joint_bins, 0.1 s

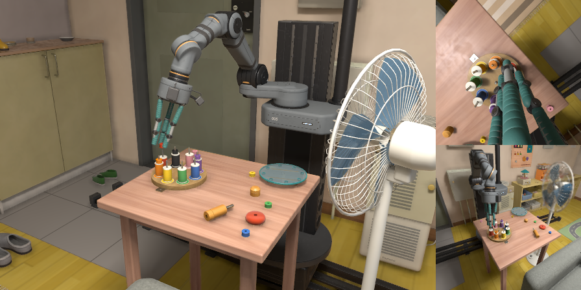R joints 73 -69 36 77 -26 57 -13, 617 -233 116, 30 -17 -94, -3 -99 17, 24. Torso joints 627. Base. Camera 1534 492 550, -81 -46 -36, -49 87 0

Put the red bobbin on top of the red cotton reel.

129 128 128 129 129 127 128 40 128 128 128 128
